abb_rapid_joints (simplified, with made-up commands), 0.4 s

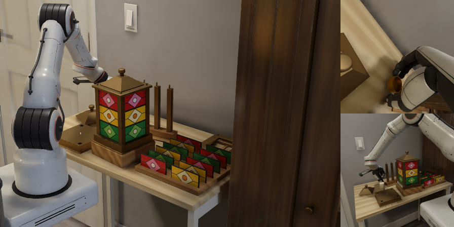R joints -39 40 91 -73 55 59, 652 295 27, 0 -39 -92, 100 -1 0, 58, tips 21 27 177, 33 106 178, 8 107 177, -14 57 94, -30 55 85. Torso joints 477. Base. Camera -649 -1172 850, 68 63 -38, 69 -73 1
MoveAbsJ [-39.3,39.6,91.3,-73.1,54.8,58.5], v10, fine, tool0;
g_MoveTo 58.5;
Set_thumb [21.1,26.7,176.6];
Set_index [33.3,105.7,178.0];
Set_middle [8.5,107.2,177.5];
Set_ring [-14.1,57.2,93.9];
Set_little [-30.4,55.4,85.1];
Set_torso [477.4];
Set_base [0.0,0.0,0.0];

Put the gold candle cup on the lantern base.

g_MoveTo 44.8;
Set_thumb [21.2,33.7,176.6];
Set_index [33.3,97.4,178.0];
Set_middle [8.5,100.4,177.5];
Set_ring [-14.1,57.3,94.0];
Set_little [-30.1,55.4,85.2];
Set_base [-0.2,0.2,0.0];
